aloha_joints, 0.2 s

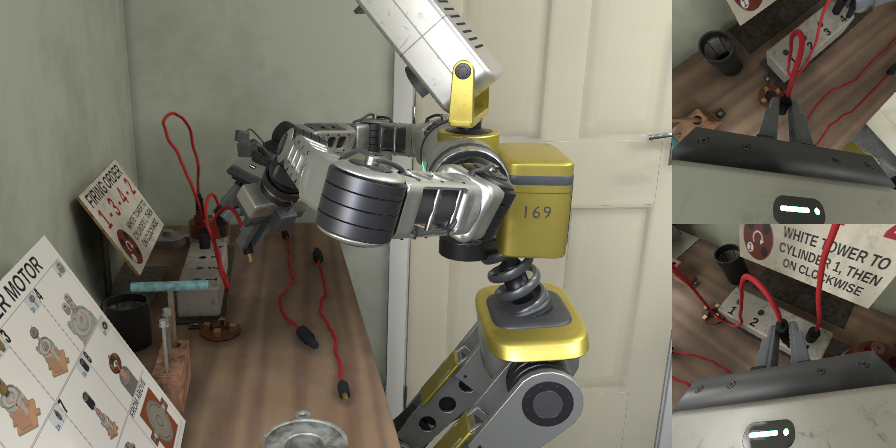R joints 75 62 -73 120 -111 48 12, 498 -139 949, 59 51 -63, 73 -67 13, 15. L joints 113 60 -100 136 -99 58 37, 398 113 979, 47 -40 -78, -69 -72 -5, 14. Torso joints 327. Base. Camera 178 1226 1351, 7 -95 -29, -100 -7 0
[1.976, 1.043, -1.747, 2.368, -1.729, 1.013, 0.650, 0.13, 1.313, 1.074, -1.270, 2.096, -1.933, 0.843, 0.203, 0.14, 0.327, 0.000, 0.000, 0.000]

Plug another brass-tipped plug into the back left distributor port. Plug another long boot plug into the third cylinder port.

[1.967, 0.990, -1.764, 2.362, -1.816, 0.957, 0.795, 0.00, 1.251, 1.037, -1.258, 2.074, -2.060, 0.755, 0.351, 0.00, 0.327, 0.000, 0.000, 0.000]
